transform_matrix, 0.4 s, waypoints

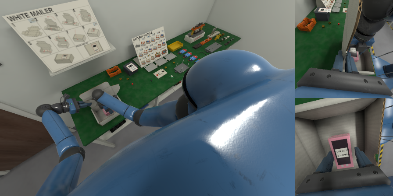R 548 -12 42, 1 0 -100, -100 2 -1, 66. L 612 77 161, 0 -82 -58, -99 7 -9, 13. Base. Camera 83 -42 800, 39 -32 -86, -63 -77 0
right matrix: -0.016 -1.000 0.006 0.548 -1.000 0.016 0.004 -0.012 -0.004 -0.006 -1.000 0.042; gripper: 0.066
left matrix: -0.110 -0.994 -0.004 0.612 -0.572 0.066 -0.818 0.077 0.813 -0.088 -0.575 0.161; gripper: 0.013
base: 0.000 0.000 0.000

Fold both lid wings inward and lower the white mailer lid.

right matrix: -0.004 -0.997 0.077 0.537 -0.996 0.011 0.094 -0.049 -0.094 -0.077 -0.993 0.120
left matrix: -0.109 -0.994 -0.007 0.613 -0.570 0.069 -0.819 0.077 0.814 -0.085 -0.574 0.160; gripper: 0.000
